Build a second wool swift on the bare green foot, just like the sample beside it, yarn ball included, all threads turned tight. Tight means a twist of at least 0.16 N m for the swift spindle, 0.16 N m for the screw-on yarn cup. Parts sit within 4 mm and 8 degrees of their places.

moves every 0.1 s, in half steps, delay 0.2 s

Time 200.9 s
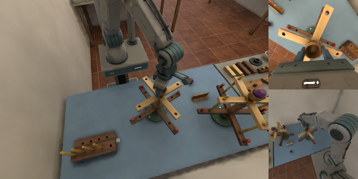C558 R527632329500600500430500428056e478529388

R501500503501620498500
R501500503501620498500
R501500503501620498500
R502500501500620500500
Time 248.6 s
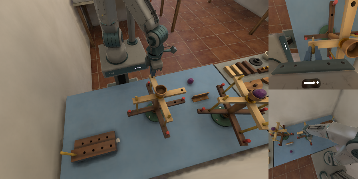C558 R519636360500600500523500403011e467522405

R500512500
hold
hold
hold
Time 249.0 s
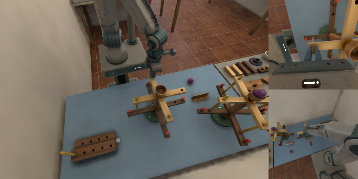C558 R520638360500600500523500403011e467523403

R500500500500500500515
hold
hold
hold
R500488500
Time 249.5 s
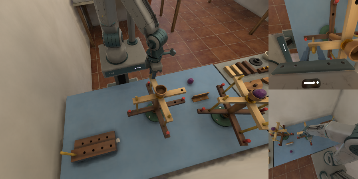C558 R520638360500600500523500403026e467523403

R500470500
R496460499
R492462497
R479470488500502500500
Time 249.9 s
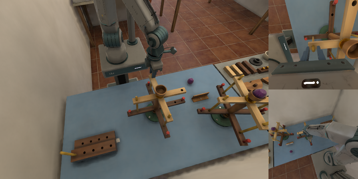C558 R519634360500600500523500403026e467522407

R458478477500506500500
R434484466500516500500
R415488451500526500500
R407494438500534500504
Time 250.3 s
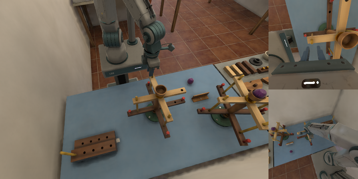C558 R512629356500600500519500402026e466521414

R407500431500536500500
R409504428502538501500
R412508427502538501500
R414512424499538502500
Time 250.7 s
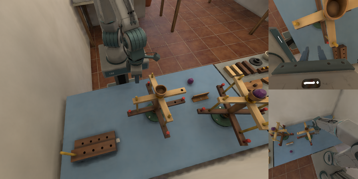C558 R493628342501600500494500400030e463521410

R416516420499536502500
R419518420499536502500e463516432
R420518418500538500500
R420518418498538499500
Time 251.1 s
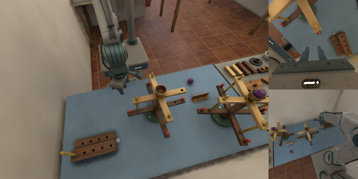C558 R476631327500600501469501405030e458524398

R423518418497536501500
R423518418499536502500
R420518418499536502500
R419518420500538500500
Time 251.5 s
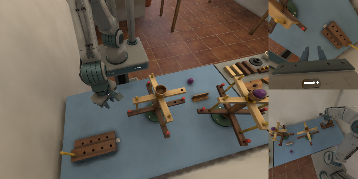C558 R461635310500600500445500416030e450529384

R420516418500538500500
R421516419499536502500
R419516420497536501500
R419516423497536501500
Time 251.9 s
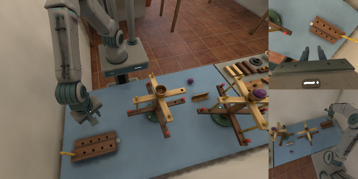C558 R446638295500600501427501431030e445535374

R416514423500538500500
R418514422500538500500
R416516423499536502500
R419516430499534502500
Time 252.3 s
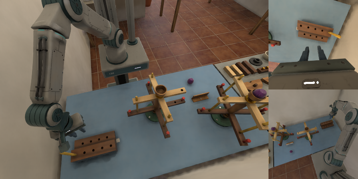C558 R430641280500600501412501452030e439545361

R428518438499530502500
R444520451498522499500
R460522466
R474518481499504502500
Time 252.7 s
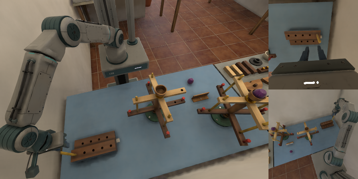C558 R413645265500600501403500475030e433563347

R489510491
hold
hold
hold
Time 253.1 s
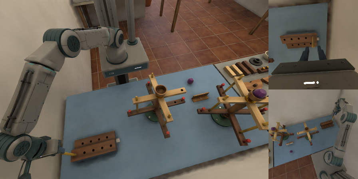C558 R410648262500600501403500476030e431568345

hold
R498520499
R498538499
R499552497
R499548497498500499500
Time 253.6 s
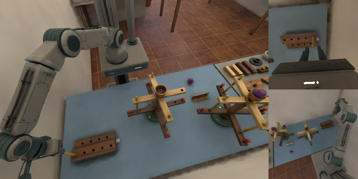C558 R410649262499600500403500476030e431568345

R501530498
R500512500
hold
R500500500500500500470
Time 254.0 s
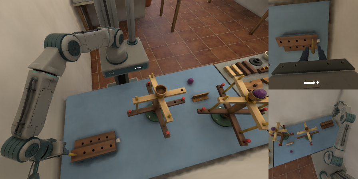C558 R410658262500600500403500476030e431571343

hold
hold
hold
hold
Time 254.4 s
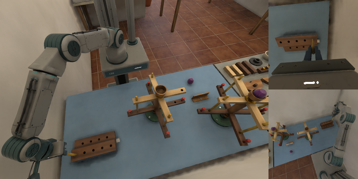C558 R410658262500600500403500476010e431572343

hold
R500478500
R500456500
R500430500
R501422503
R504430505
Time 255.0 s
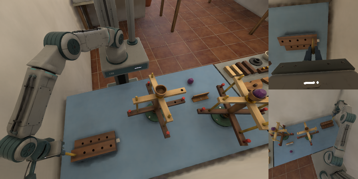C558 R410651262500600500403500476010e431569344

R512448510
R533462522
R556462535
R578458545
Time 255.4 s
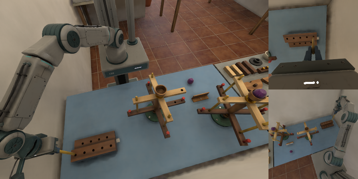C558 R411640263500600500403500476010e432565347

R592452549
R597450550
R598450548
R598450543
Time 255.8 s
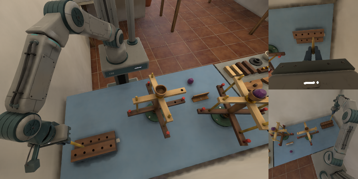C558 R427631272500600499403500476010e439551355

R599450542e535456545
R603450540
R602452538
R603452537
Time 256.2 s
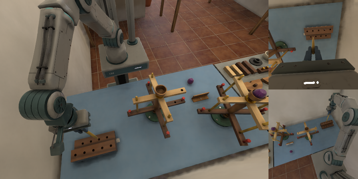C558 R450620282500600500403500476010e450538368

R603454537
R604454538
R604456538
R604456538
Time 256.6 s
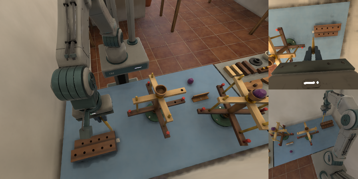C558 R470610289500600500403500476010e458533375

R604458538
R604462538498500499500
R606464539
R605466541
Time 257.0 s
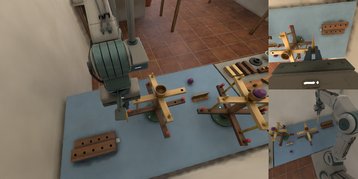C558 R492602297500600499403500476010e465530380

R606466543
R606470546
R605472548
R606478551
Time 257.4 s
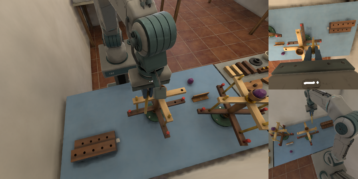C558 R513595306500600499403499476010e471529384

R604482552
R603486558
R601490562
R595498563
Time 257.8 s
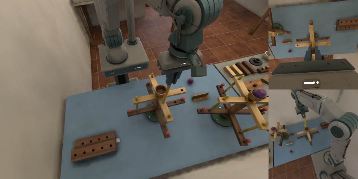C558 R534591316499600499403499476010e478530385

R589504561
R573508553
R555512544
R537518531
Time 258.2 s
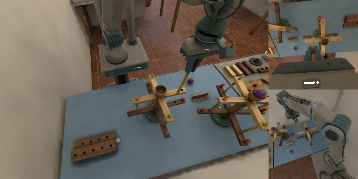C558 R552591329499600499403499476010e485531386

R525522524
R514516512
hold
hold
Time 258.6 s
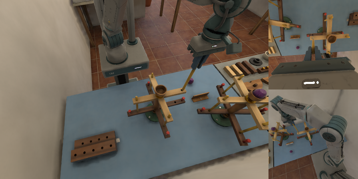C558 R558595334499600499403499476010e487531386

hold
hold
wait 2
R499508509500500500509
R500516514
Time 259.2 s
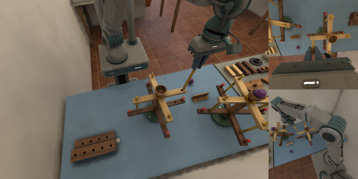C558 R558595334499600499403499476010e487531386

R499524512
R499528504500500500509
R500538500
R502546501
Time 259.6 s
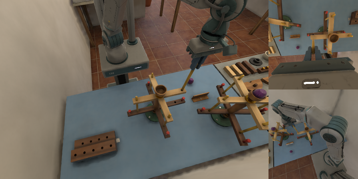C558 R558599336499600499403499476011e487531387

R502560501
R501570498e501508484
R501576498e503510481
R500574500e507512483
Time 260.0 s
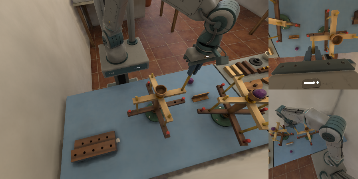C558 R558611336499600499403499476011e488532385

R499574502
R500568500
R498558499498500499509
R498546499
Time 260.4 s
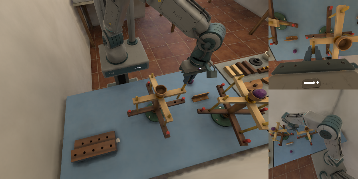C558 R558624336499600499403499476011e489534382

R499526502
hold
R500500500
hold
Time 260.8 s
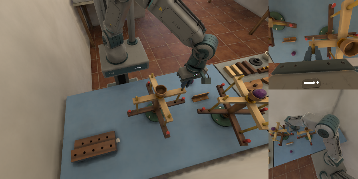C558 R558632336499600499403499477011e491536380

hold
R498506503500500500490
R498512506
R498518506
R499520502
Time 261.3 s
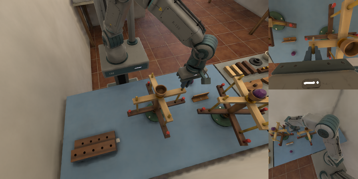C558 R558633336499600499403499476010e491536380

R500522500
R499518502
R499512502
hold
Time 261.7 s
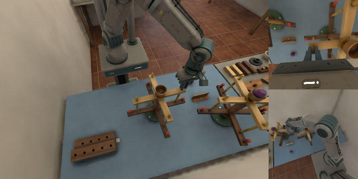C558 R558637337500600499403499476010e492537379

hold
hold
R500498500500500500515
hold
hold
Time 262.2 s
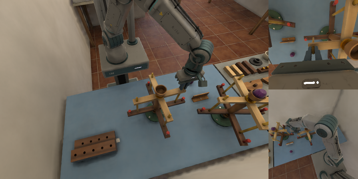C558 R558638337499600499403499476013e492537379

hold
R500490500
R499470502
R501458503
R503458507
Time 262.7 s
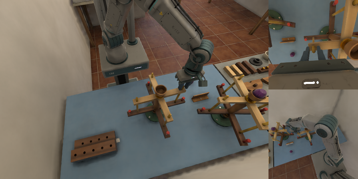C558 R558637337499600499403499476025e492537379

R515468522
R530472546
R544486567500498500500
R556506582500496500500
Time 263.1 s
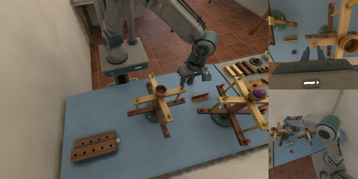C558 R559630339500600499403499476025e490534382

R562534584500492500532
R562558580500490500500
R556576571501488498500
R553584561501488498500
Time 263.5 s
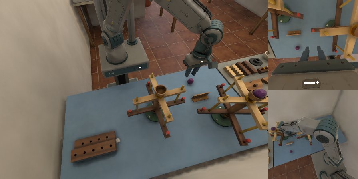C558 R571632356499600498404499473056e498536387

R550590555501488498500
R551594553501490498500
R551594553501490498500
R550592555500488500500e567556494
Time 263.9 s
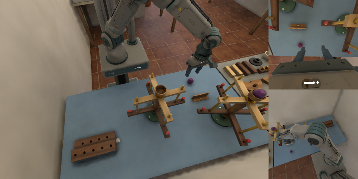C558 R581649368500600499406499465057e510544385

R552590556500488500500
R553588557501488498500
R551584553501490498500
R545578549501490498500
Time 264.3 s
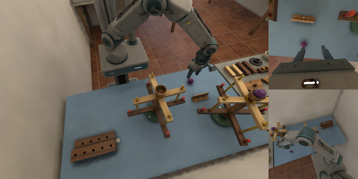C558 R590666378499600499409499459057e521552384

R533568536500492500500
R521558523
R509540511
hold
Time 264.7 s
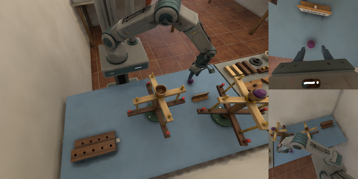C558 R599682388500600500412500453057e533565387

R500502500
hold
hold
hold
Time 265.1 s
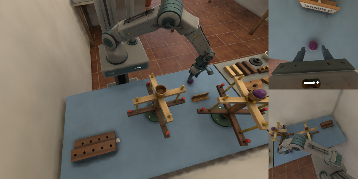C558 R600687389500600500412500452057e535568388

R499518502
R499536502
R499546502
R499540502
R498526503
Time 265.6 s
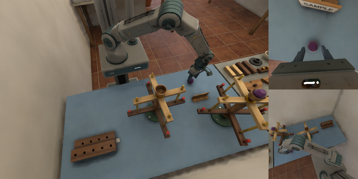C558 R600692389500600500412500452057e537572388

R499510502
hold
R500500500501498498460
R500500500501498498460
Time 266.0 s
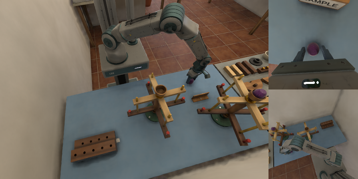C558 R600696390500600500412500452057e539574388

R500500500500500500460
R498500499500502500490
R500500500500500500490
R500500500500500500490
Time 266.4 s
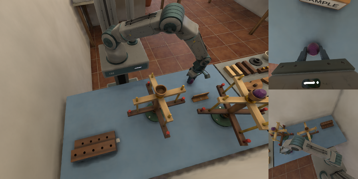C558 R600696390500600500412500452041e538574388

hold
hold
hold
hold
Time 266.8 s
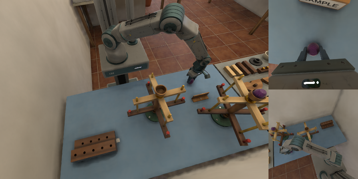C558 R600696390500600500412500452041e539574388

hold
R493486496
R487472491
R470450480
R453438469
R441422459
